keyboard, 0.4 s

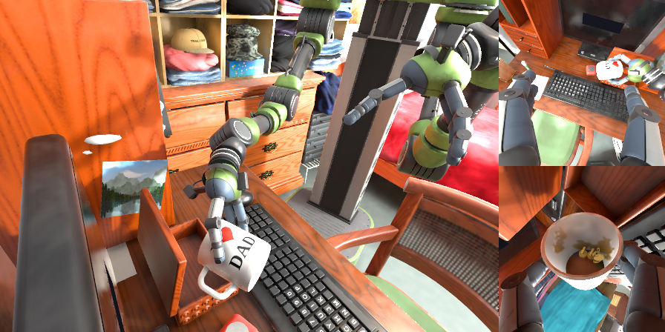R -9 382 303, 16 68 -72, 33 64 69, 77, tips 0 -46 145, 12 48 147, -12 49 147. L 233 158 349, -52 62 -59, -75 0 67, 126, tips 0 75 145, 12 -74 147, -12 -74 147. Camera 510, 4 56 83, 100 -7 0

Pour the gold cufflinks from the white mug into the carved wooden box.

R> a6 f5 w2 k3 e2 l6 x15
